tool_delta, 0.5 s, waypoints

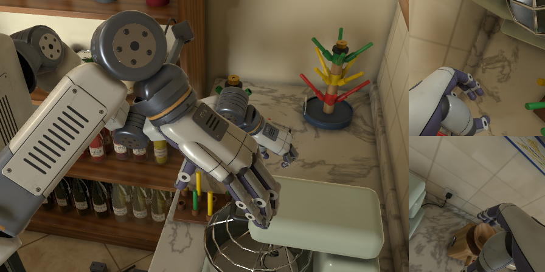R 21 414 393, 0 100 0, 93 0 -36, 96, tips 15 -12 123, 21 106 124, 4 106 125, -13 107 122, -28 104 102. L 178 781 867, 16 90 41, -92 -2 40, 36, tips 15 -21 124, 24 -72 126, 6 -72 125, -10 -40 66, -21 -39 59. Base. Camera 969, -1 63 78, 100 1 0

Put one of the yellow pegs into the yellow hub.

R500500500 L645640482519472524499t500500500i500500500m500500500r500500500l500500500 B500500500
